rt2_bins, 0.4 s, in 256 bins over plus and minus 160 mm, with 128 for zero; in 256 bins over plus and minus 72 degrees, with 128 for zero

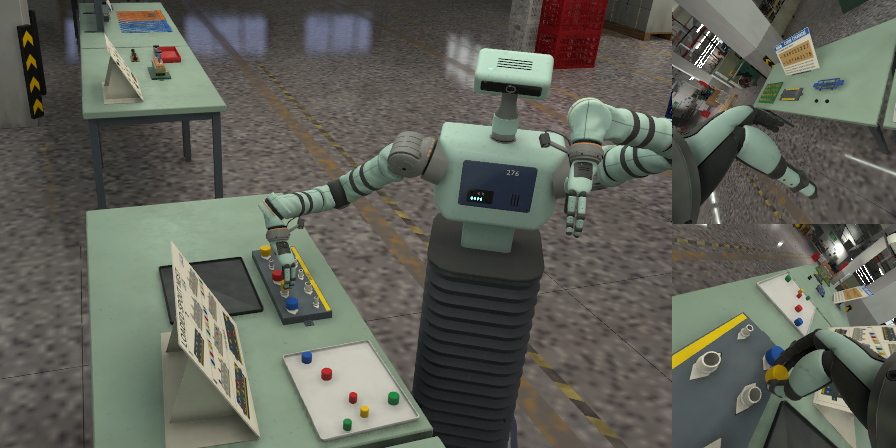R 250 -520 77, 1 0 -100, 86 50 0, 20, tips 12 22 104, 18 53 105, 3 55 105. L 522 120 484, 0 0 -100, -100 0 0, 81, tips 13 10 103, 18 -89 104, 3 -90 105. Base. Camera 1806 -103 1056, -88 -16 -44, -20 98 4

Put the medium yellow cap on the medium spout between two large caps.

0 111 120 123 128 128 128 239 128 128 128 128 128 128 128 128 128 128 128 128 128 128 128 0 128 128 128 128 128 128 128 128 128 128 128 128
